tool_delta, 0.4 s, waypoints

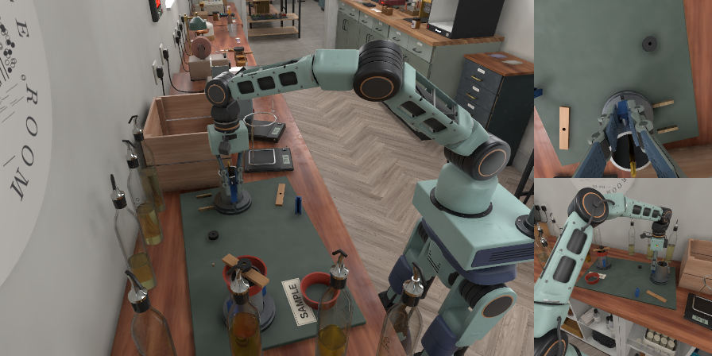R -114 587 842, 0 100 0, -96 0 -26, 16. Base. Camera 691, -2 56 83, 100 3 0

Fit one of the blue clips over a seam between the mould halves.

R499500522499501500485 B500500500
